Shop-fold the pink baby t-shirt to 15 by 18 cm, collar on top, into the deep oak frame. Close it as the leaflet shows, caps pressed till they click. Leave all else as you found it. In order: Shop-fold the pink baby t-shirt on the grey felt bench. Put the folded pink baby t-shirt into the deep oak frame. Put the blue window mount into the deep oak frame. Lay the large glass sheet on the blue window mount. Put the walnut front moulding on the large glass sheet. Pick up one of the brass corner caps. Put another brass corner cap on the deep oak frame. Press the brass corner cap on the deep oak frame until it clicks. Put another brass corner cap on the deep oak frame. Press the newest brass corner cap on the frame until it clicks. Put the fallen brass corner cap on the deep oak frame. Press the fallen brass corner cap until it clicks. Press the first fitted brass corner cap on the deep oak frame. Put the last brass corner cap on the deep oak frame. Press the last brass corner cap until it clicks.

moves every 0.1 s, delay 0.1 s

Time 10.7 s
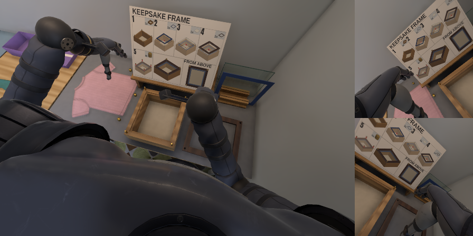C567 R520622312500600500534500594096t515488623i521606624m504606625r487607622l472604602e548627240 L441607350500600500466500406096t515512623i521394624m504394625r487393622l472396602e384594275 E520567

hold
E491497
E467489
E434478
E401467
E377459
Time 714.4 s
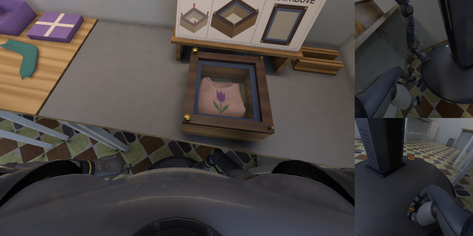C566 R534738251509591459402500479004t515533624i516558625m507545564r490541557l478541552e565630240 L442658257500600500403500474028t515475625i523432626m506431626r490460566l479461560e362555239 E500566

hold
Rr500502499l500501499
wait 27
R500499500
R500498500
R500497500
R500497500t501507498i501493497
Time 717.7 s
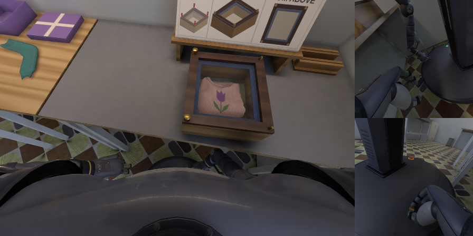C566 R534738251509591459402500479003t515533624i516558625m507545563r490543556l478542551e565630240 L442658257500600500403500474028t515475625i523432626m506431626r490460566l479461560e362555239 E500566

R500497500t501503499i501496498m500500501r500500501l501500501
R500497500i501496499m500499502r500499502l501499502
R500498500t500504499m500499503
Ri500497499r500499502l500499502
hold
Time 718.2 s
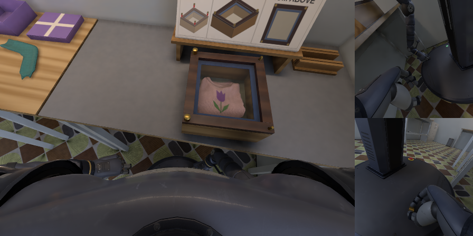C566 R534737251509591459402500479003t516533624i516558625m507544565r490542558l479541553e566630238 L442658257500600500403500474028t515475625i523432626m506431626r490460566l479461560e362555239 E500566

hold
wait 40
Rt501505499i500496499m500500501
hold
hold
hold
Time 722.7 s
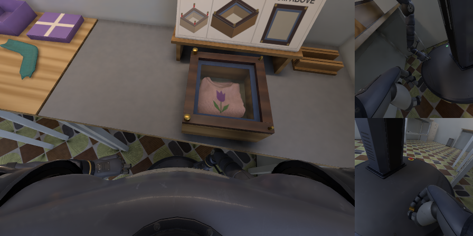C566 R534737251509591459402500479003t515534624i516559625m507544567r490541559l478541554e566630238 L442658257500600500403500474028t515475625i523432626m506431626r490460566l479461560e362555239 E500566

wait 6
R500501500
R500502500
R500502500
R500502500
hold
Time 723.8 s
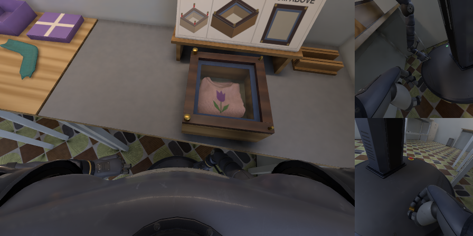C566 R534737251509591459402500479003t516534624i516559625m507544567r490541559l478541554e566630239 L442658257500600500403500474028t515475625i523432626m506431626r490460566l479461560e362555239 E500566

hold
hold
Rt500502500i500497500
Rt499500500i500499500
Rt500498500i500502500
Rt500497500i500503500
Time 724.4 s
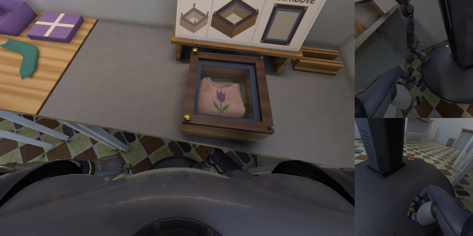C566 R534738251509591459402500479004t515533624i516559626m507544567r490541559l478541554e565630239 L442658257500600500403500474028t515475625i523432626m506431626r490460566l479461560e362555239 E500566

Rt500496500i499504500
Rt500492500i499509500m500500502r500500502l500500501
Rt500485500i499516500m500499503r500498503l500500502
Rt500478500i500523500m500498504r500498503l500500503
Rt500474500i500526500m499499504r500498503
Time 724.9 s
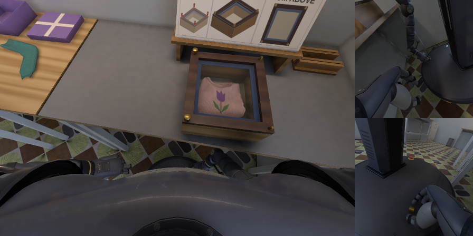C566 R534738251509591459402500479022t515521624i515572626m507543569r490540561l478541555e565630239 L442658257500600500403500474028t515475625i523432626m506431626r490460566l479461560e362555239 E500566

Rt500476500i500525499m499501504r500500502
Rt500482499i500517499r500500502l500500502
Rt500488498i500512498
Rm500500501r500500502
Rr500501502l501499502
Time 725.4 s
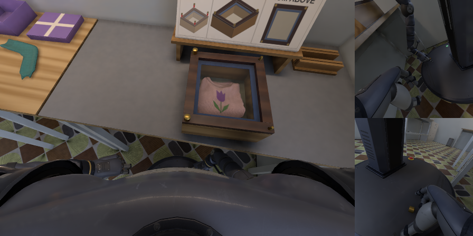C566 R534738251509591459402500479069t515490624i515604624m506544574r490539564l478540558e565630239 L442658257500600500403500474028t515475625i523432626m506431626r490460566l479461560e362555239 E500566

hold
Rt500499500l501499501
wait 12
Rt505490496i503502499
Rt505488495
Rt504489495i503503499
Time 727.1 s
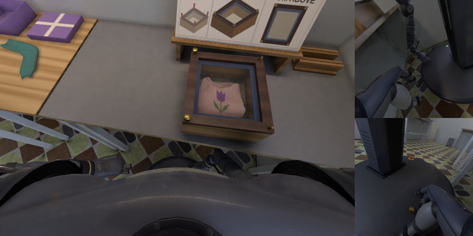C566 R534738251509591459402500479076t517483621i516604625m506544574r490540566l479539560e565630239 L442658257500600500403500474028t515475625i523432626m506431626r490460566l479461560e362555239 E500566

Rt503493496i503503499
Ri503503499
Rt502498499i503502499
Rt502499500i503502500
Rt502499500
Rt502499500
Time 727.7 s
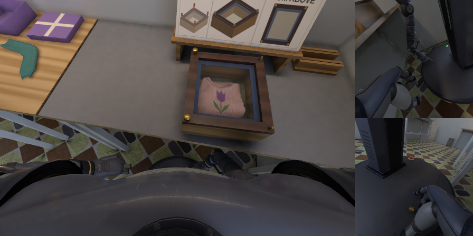C566 R534738251509591459402500479084t522473617i521602626m506544574r490540566l479539560e565630239 L442658257500600500403500474028t515475625i523432626m506431626r490460566l479461560e362555239 E500566

Rt503499500i501502499
Rt503500500i500502499
Rt505498498i500503499
Rt505497498i499504499
Ri500505498
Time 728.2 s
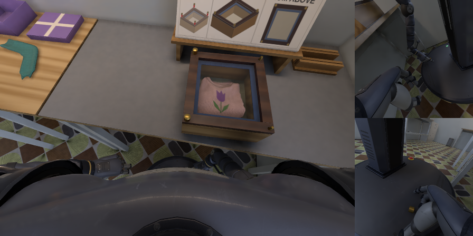C566 R534738251509591459402500479086t527473617i523606624m506544574r490540566l479539560e565630239 L442658257500600500403500474028t515475625i523432626m506431626r490460566l479461560e362555239 E500566

Ri500502499
Rt502499499i500502499
Rt503499499
Ri500502499
Ri500502499
Rt501500500
Rt501500500i500502499
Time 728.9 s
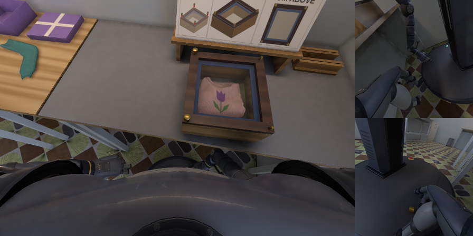C566 R534738251509591459402500479088t534472615i522606624m506544574r490540566l479539560e565630239 L442658257500600500403500474028t515475625i523432626m506431626r490460566l479461560e362555239 E500566

Rt501500500
Rt502500500
Rt503500499i500502499
Rt504499499
hold
Ri501502499
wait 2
Ri500503499
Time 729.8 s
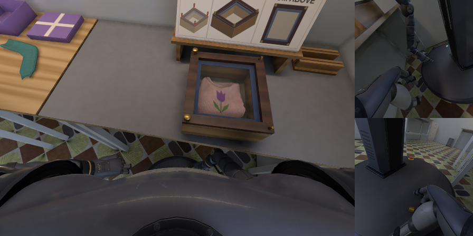C566 R534738251509591459402500479083t539474616i522600626m506544574r490540566l479539560e565630239 L442658257500600500403500474028t515475625i523432626m506431626r490460566l479461560e362555239 E500566

Ri500503499
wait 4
Ri501506498
hold
Ri500506498
Ri500506498
Ri500506498
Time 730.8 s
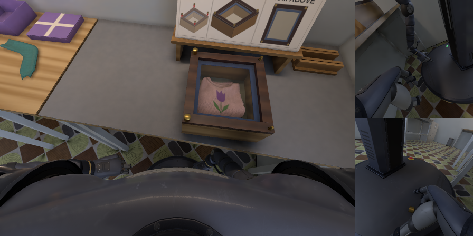C566 R534738251509591459402500479087t539473615i523606624m506544574r490540566l479539560e565630239 L442658257500600500403500474028t515475625i523432626m506431626r490460566l479461560e362555239 E500566

Ri500505497
Ri500507496
Ri501509495
Ri501512494
Ri501511493
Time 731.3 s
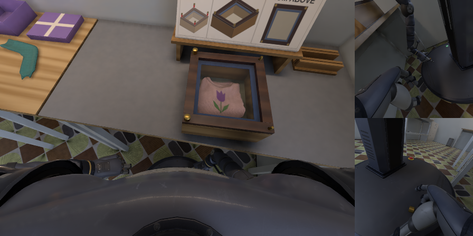C566 R534738251509591459402500479092t539473615i523617619m506544574r490540566l479539560e565630239 L442658257500600500403500474028t515475625i523432626m506431626r490460566l479461560e362555239 E500566

Ri501509494
Ri500505497
Ri500502499
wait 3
R499501500
R499503500500499500500
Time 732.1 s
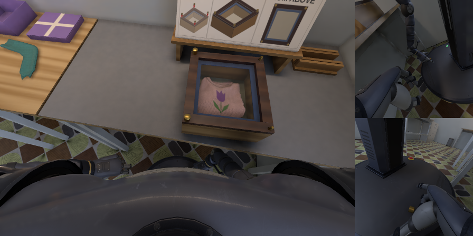C566 R534738251509591459402500479096t539473615i524627613m506544574r490540566l479539560e565630239 L442658257500600500403500474028t515475625i523432626m506431626r490460566l479461560e362555239 E500566

R499503501
R499503501500499500500
R499503500
R499503500
R499501500500499500500
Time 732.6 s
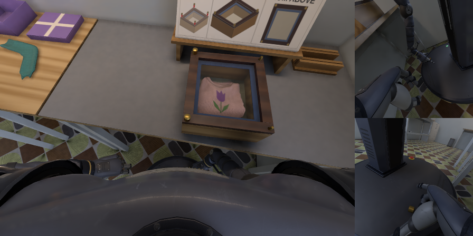C566 R534739251509591459402500478096t539473615i524627612m506544574r490540566l479539560e564630242 L442658257500600500403500474028t515475625i523432626m506431626r490460566l479461560e362555239 E500566

hold
R500500500
hold
hold
Rt483512507i493478510
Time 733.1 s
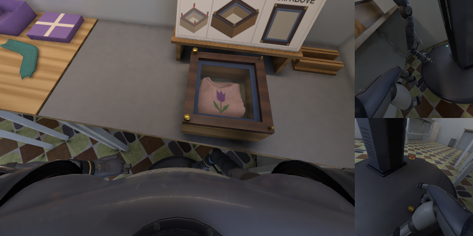C566 R533740252510591459403500477096t539472615i524627612m506544574r490540566l479539560e563630243 L442658257500600500403500474028t515475625i523432626m506431626r490460566l479461560e362555239 E500566

Rt476527509i491459513
hold
Ri498476503
Rt498510501i500485501
Ri500486500
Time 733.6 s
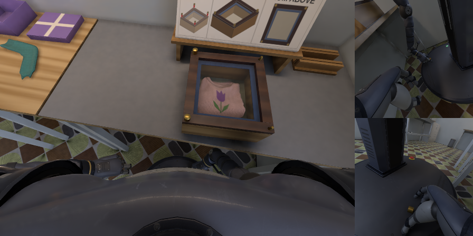C566 R533739252509591459403500477052t515498624i516588625m506544574r490540566l479539560e563630243 L442658257500600500403500474028t515475625i523432626m506431626r490460566l479461560e362555239 E500566

Rt500503499i499487500
Rt498505499i499490500
Rt499510500i500495500
Rt499511500i500495500
Rt499511500i500494500
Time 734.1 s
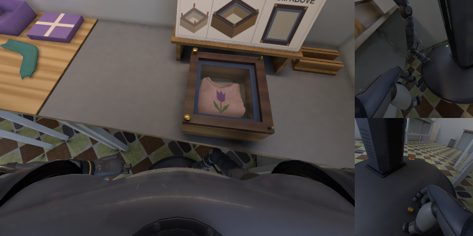C566 R533739252509591459403500477041t516505625i515578626m506544574r490540566l479539560e563630243 L442658257500600500403500474028t515475625i523432626m506431626r490460566l479461560e362555239 E500566

Rt499510500
Rt499510500
Rt499510499i500494499
Rt499500499i500496499
Rt499504499i501490498m500500499r500500499l500500499
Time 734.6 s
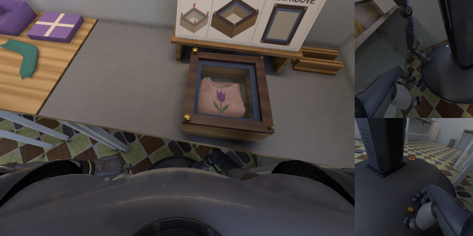C566 R533739252509591459403500477028t517516625i515575626m506544574r490540566l479539560e563630243 L442658257500600500403500474028t515475625i523432626m506431626r490460566l479461560e362555239 E500566

Rt499504500i500496500m501500500r499500500l500499500
Rt498504500m500500501r499500500
Rt498504501m500500501r500500501
Rt498505500
R500502499t498504500i499498500m500500499r501500500l500501500
Rt499508499i500493499m500500497r500500498l500501498
Rt498503500i499499500m500500499r500500499l500501500
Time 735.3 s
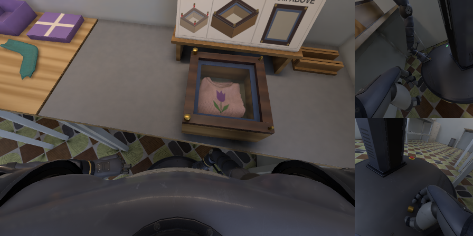C566 R533739252510590459403500477024t517518625i516570625m506543574r490540566l478539560e563630242 L442658257500600500403500474028t515475625i523432626m506431626r490460566l479461560e362555239 E500566

Rt498504500i499502500m500500501
Rr500500501
Rt497503500i499505501
hold
Rt496502499i499505500
Ri499505500
Rt495502499
Ri499505501
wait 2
Rt495502500
Ri500506501
Rt494502500i499506501
hold
Rt494503499
hold
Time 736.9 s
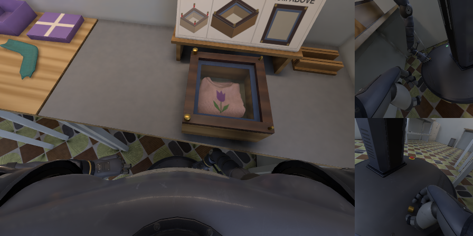C566 R534739252510590458403500477020t516522625i515572625m506543574r490540566l478540560e564630242 L442658257500600500403500474028t515475625i523432626m506431626r490460566l479461560e362555239 E500566

R499502500501500501500
Rt494502499
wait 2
R500502500i500503501
R500501500
Ri500503500
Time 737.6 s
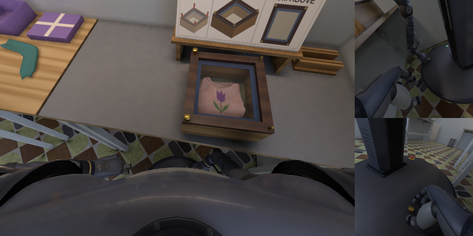C566 R534739252510591459403500477020t514523624i515572626m506543574r490540566l478540560e564630242 L442658257500600500403500474028t515475625i523432626m506431626r490460566l479461560e362555239 E500566

R500500500t496501500
Rt497501500i499501499
Ri500498499
Rt499500500i500497500
Ri500497500
Rt501504500i500497500
Rt502504500i500495500
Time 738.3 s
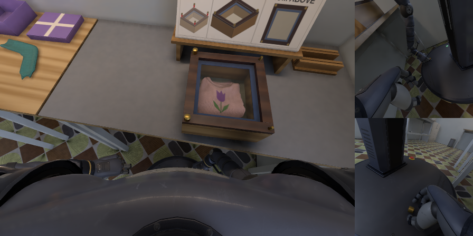C566 R533739251510591459403500477019t512524624i515572625m506543574r490540566l478540560e564630241 L442658257500600500403500474028t515475625i523432626m506431626r490460566l479461560e362555239 E500566

Rt502504500i500495500
Rt502504500i500495500
Rt501503500i500495500
Rt501503500i500495500
Rt500503500i500495500
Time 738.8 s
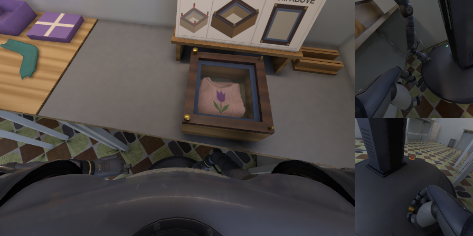C566 R533739251509591459403500477010t515529624i515565626m506543574r490540566l478540560e564630241 L442658257500600500403500474028t515475625i523432626m506431626r490460566l479461560e362555239 E500566

Rt500503500i500494500
Rt500503500i501495500
Rt500504500i501494500
Rt500501500i500497499
Rt501505499i501494498m500500499r500500499l501500499
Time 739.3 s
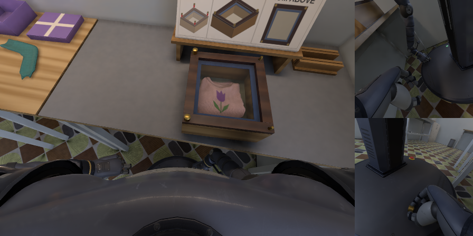C566 R533739251509591459403500477005t515532625i516560626m506543574r490540566l478540560e564630241 L442658257500600500403500474028t515475625i523432626m506431626r490460566l479461560e362555239 E500566

Rt501509497i502490496m500500497r500500497l501500497
Rt501512496i502489496
Rm500500497r500500497
Rt501512497i501489497m500500497r500500497l500500498
Rm500500497l500500498
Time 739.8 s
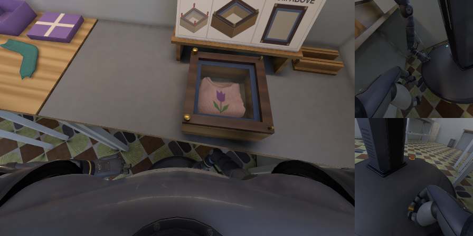C566 R533739251509591459403500477003t515533624i516558625m506544571r490540563l479540557e564630241 L442658257500600500403500474028t515475625i523432626m506431626r490460566l479461560e362555239 E500566

Ri502488496m500500497r500500497l501500498
Rm500500497r500500497l501501498
hold
Rm500500497r500501498l500500498
hold
Rm500500497r500501498l500500498
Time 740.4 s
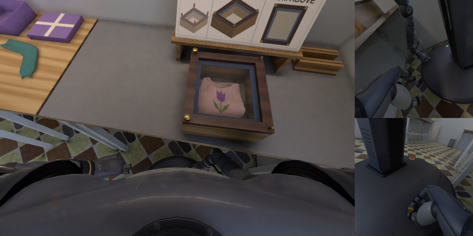C566 R533739251509591459403500477004t515532624i516558626m507544566r491540558l479540553e564630241 L442658257500600500403500474028t515475625i523432626m506431626r490460566l479461560e362555239 E500566

hold
hold
Rm500501499r499501499l500501499
hold
hold
Rt502512496i501489496r500502500
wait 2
R500499500
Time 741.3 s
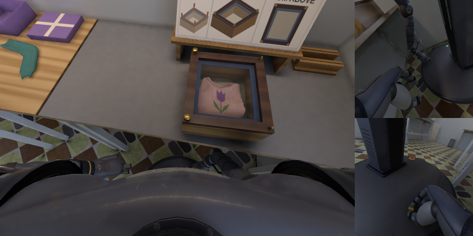C566 R533739251509591459403500477004t515533624i516558626m507545563r490543556l478541551e564630241 L442658257500600500403500474028t515475625i523432626m506431626r490460566l479461560e362555239 E500566

R500497500
R500497499
R500497499
R500497500
R500497500
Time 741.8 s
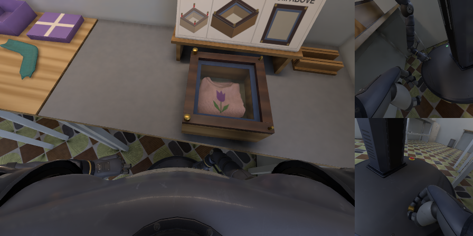C566 R533738251509591459403500477004t515533624i516558626m507545563r490543556l478541551e565630240 L442658257500600500403500474028t515475625i523432626m506431626r490460566l479461560e362555239 E500566

R500497500
R500497500
hold
hold
hold
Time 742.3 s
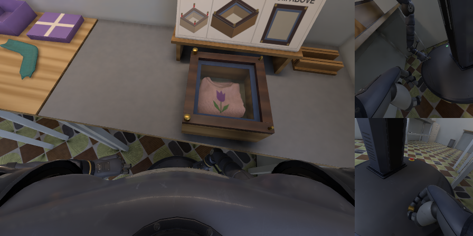C566 R533736251509591459403500477004t515533624i516558626m507545563r490543556l478541551e566630238 L442658257500600500403500474028t515475625i523432626m506431626r490460566l479461560e362555239 E500566

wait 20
R501498499501501500500
R502495499502502500500
R503493498504503501500
R504490498505503501500
R506488496506504501500
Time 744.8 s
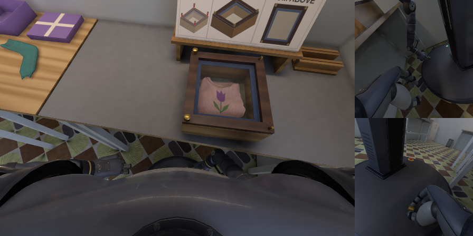C566 R534735251508592462402500480004t515533624i516558626m507545563r490543556l478541551e568629233 L442658256500600500403500474028t515475625i523432626m506431626r490460566l479461560e362555239 E500566

R508486496506505501500
R509485494506505501500
R511484494506505500500
R512485494506505500500
R511485494506505500500
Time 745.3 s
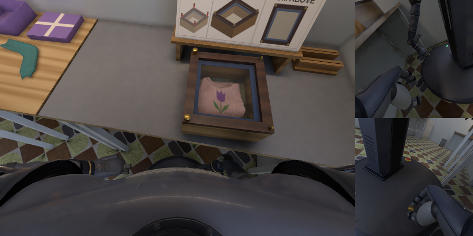C566 R538727249504596472401501488004t515533624i516558626m507545563r490543556l478541551e576625217 L442658256500600500403500474028t515475625i523432626m506431626r490460566l479461560e362555239 E500566

R511485493507505501500
R510485494507505501500
R511485494506504500500
R511485494506504500500
R512485493506505500500
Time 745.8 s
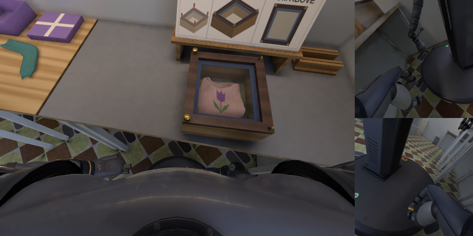C566 R544719246501599483400501497004t515533624i516558626m507545563r490543556l478541551e583618204 L442658257500600500403500474028t515475625i523432626m506431626r490460566l479461560e362555239 E500566

R512485493506505500500
R513485493507505500500
R512485494507505500500
R510487494505504500500
R508490496504503500500
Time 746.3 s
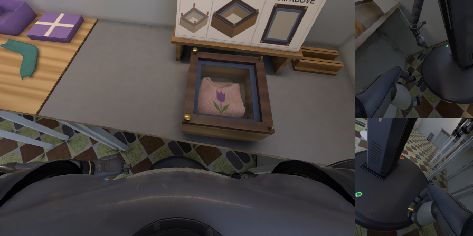C566 R551711243500600496400501507004t515533624i516558626m507545563r490543556l478541551e588609192 L442658257500600500403500474028t515475625i523432626m506431626r490460566l479461560e362555239 E500566

R506493497503502500500
R504495498
R502498499501501500500
hold
hold
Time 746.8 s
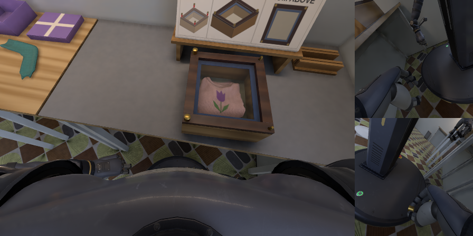C566 R553707242500600500401500510004t515533624i516558626m507545563r490543556l478541551e589605187 L442658257500600500403500474028t515475625i523432626m506431626r490460566l479461560e362555239 E500566

hold
hold
hold
R499500500
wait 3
R500499500 L500499500
R500495500e498495500 L500495500e500495500
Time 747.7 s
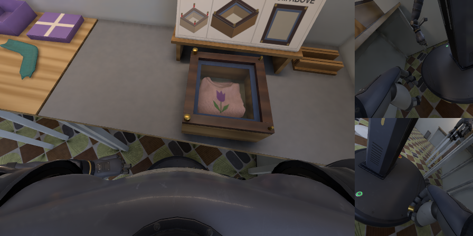C566 R553707242500600500401500511004t515533624i516558626m507545563r490543556l478541551e589605187 L442658257500600500403500474028t515475625i523432626m506431626r490460566l479461560e362555239 E500566

R500489500e498489500 L500489500e500489500
R500483500e498483500 L500483500e500484500
R500479500e500480500 L500479500e500479500
R500474499e502476498 L500474500e500475501
R501475499e502477498 L500475500e500475501
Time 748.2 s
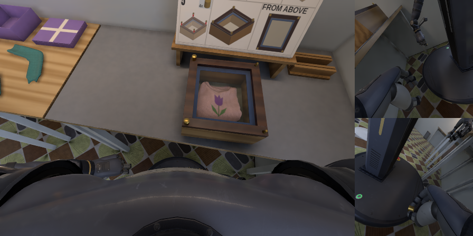C566 R553706242500600500401500511004t515533624i516558626m507545563r490543556l478541551e589606187 L442658257500600500403500474028t515475625i523432626m506431626r490460566l479461560e362556239 E500566

R501478500e500479500 L500478500e500478500
R500478500e500479500 L500478500e500478500
R499479500e500480501 L500479500e500480500
R500480500e500480500 L500480500e500480500
R500481500e499481501 L500481500e500481500
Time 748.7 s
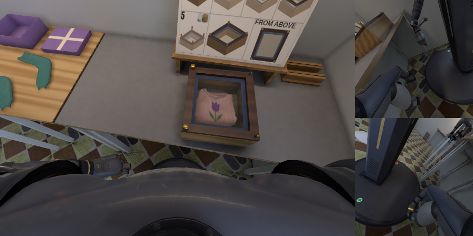C566 R553705242500600500401500510004t515533624i516558626m507545563r490543556l478541551e589605186 L442656256500600500403500474028t515475625i523432626m506431626r490460566l479461560e362554239 E500566

R500480500e500480500 L500480500e500480500
R500480500t500511497e500480501 L500481500e500481500
R500478500e500479500 L500479500e500479500
R500478500e500479500 L500478500e500478500
R500480500e500480500 L500479500e500479500
